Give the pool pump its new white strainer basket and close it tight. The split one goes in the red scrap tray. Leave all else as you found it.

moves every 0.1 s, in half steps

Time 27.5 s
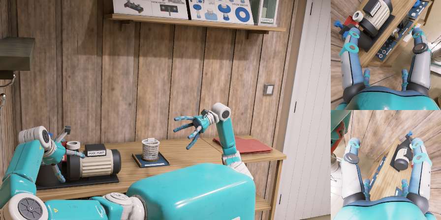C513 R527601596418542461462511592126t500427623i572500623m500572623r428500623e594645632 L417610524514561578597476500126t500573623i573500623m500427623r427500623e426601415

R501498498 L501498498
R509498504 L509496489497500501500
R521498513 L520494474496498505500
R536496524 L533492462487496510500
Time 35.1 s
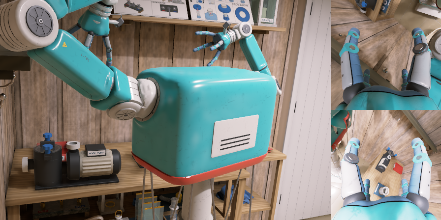C513 R543509608418541461462511592126t500427623i572500623m500572623r428500623e623549620 L444513488465591524594532516126t500573623i573500623m500427623r427500623e433495417

hold
hold
B501500504
B504500512
B507500523
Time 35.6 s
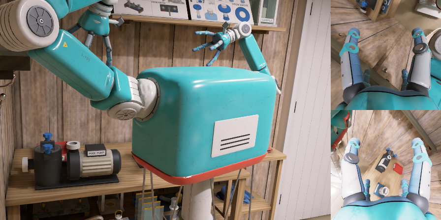C513 R542509608418541461462511592126t500427623i572500623m500572623r428500623e621549622 L444513488465591524593532516126t500573623i573500623m500427623r427500623e433495416

B510501532
R497498501 B513501541
R497498501500498500500 B515501547
L500498500 B518502553
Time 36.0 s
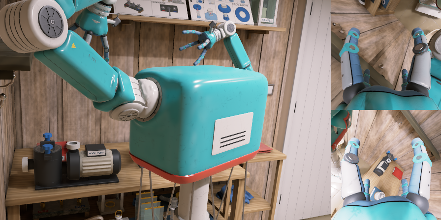C513 R529509612422541453453511587126t500427623i572500623m500572623r428500623e604549635 L443513483463591521591532526126t500573623i573500623m500427623r427500623e440495410

B520503559
L498498499 B522504564
B524505567
B525505566
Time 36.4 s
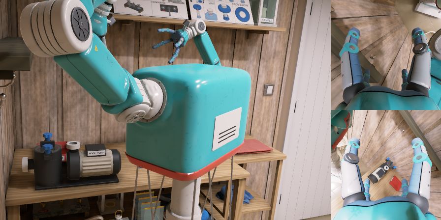C513 R501509616433541438436511576126t500427623i572500623m500572623r428500623e569549654 L443513472460591513585532543126t500573623i573500623m500427623r427500623e456495399

R498496499 B526506565
B527508565
B528509565
B528510565
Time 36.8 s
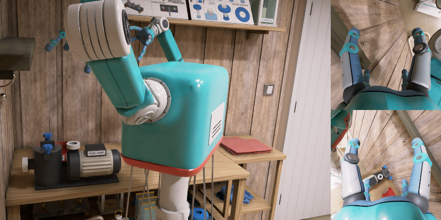C513 R467509614450541424419511558126t500427623i572500623m500572623r428500623e523549667 L446513460458591503572532562126t500573623i573500623m500427623r427500623e475495392

B528511563
B527512561
B526513559
B525515556
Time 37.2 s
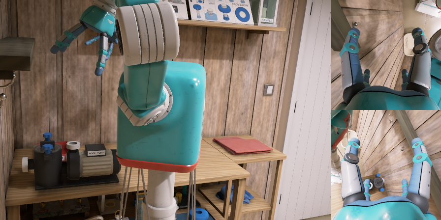C513 R431509602473541413407511535126t500427623i572500623m500572623r428500623e477549669 L451513448459591491552532579126t500573623i573500623m500427623r427500623e495495391

B524516551
B521517546
B519518540
B516520532
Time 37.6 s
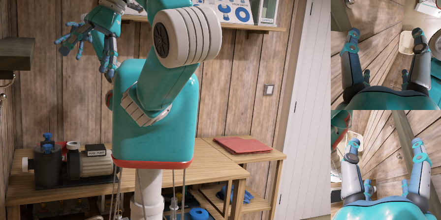C513 R406509588490541409402511516126t500427623i572500623m500572623r428500623e438549662 L456513441461591483536532588126t500573623i573500623m500427623r427500623e510495394

B513521524
R502498501 B510522517
B507523509
L500498500 B503524499
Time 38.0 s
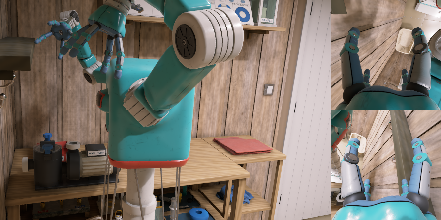C513 R393509578500541409401511505126t500427623i572500623m500571624r428500623e417549656 L459513437463591479526532591126t500573623i573500623m500427623r427500623e518495396

B500524493
Rm500506498
R501498498
hold
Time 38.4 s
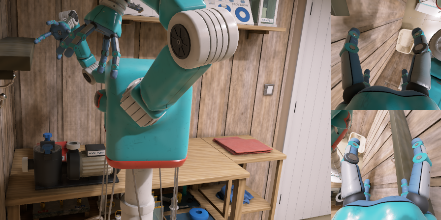C513 R393509579499541409401511506126t500427623i572500623m500571624r428500623e418549656 L456513437463591480527531591126t500573623i573500623m500427623r427500623e515495396

Rm500504498
hold
Rm500501500
Rm500499501
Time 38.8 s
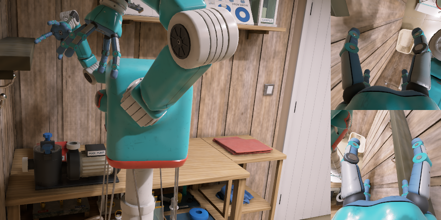C513 R394509579499541409401511506126t500427623i572500623m500574622r428500623e418549656 L457513437463591480527532591126t500573623i573500623m500427623r427500623e515495396

Rm500498501
hold
hold
R502518501503500499500t500508500i493500500m500492500r507500500 B500500500
